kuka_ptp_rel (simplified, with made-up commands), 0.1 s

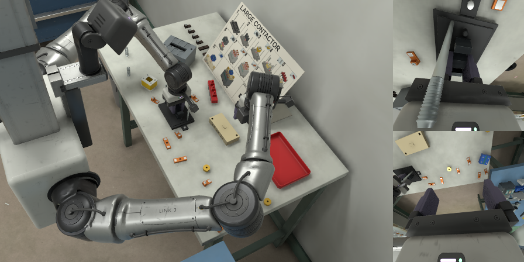R joints 114 34 -96 89 110 -98 56, 547 -167 303, 0 0 -100, 0 -100 0, 94. L joints 104 37 -121 110 93 -65 -19, 485 175 38, 1 0 -100, -100 -3 -1, 24. Torso joints 231. Base. Camera 40 -660 1188, 33 49 -81, 89 -45 9

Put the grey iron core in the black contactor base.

L: GRIP(38.9)
